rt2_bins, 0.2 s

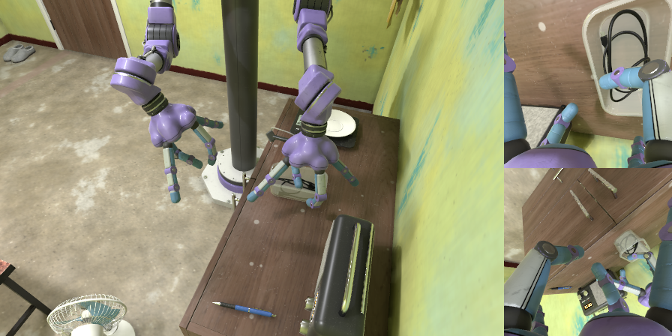R 736 -151 110, 20 50 -84, 32 78 54, 25, tips 0 -22 179, 143 0 160, 0 22 179, -146 0 157. L 838 109 64, 26 -5 -96, -95 -18 -25, 55, tips 0 37 167, 145 0 159, 0 -38 168, -146 0 157. Camera 1344 -76 720, -68 6 -73, 9 100 0

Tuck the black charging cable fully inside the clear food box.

0 128 128 128 128 128 128 222 128 128 128 128 128 128 128 128 128 128 128 128 128 128 121 128 127 129 182 128 128 128 128 128 128 128 128 128 128 128 128
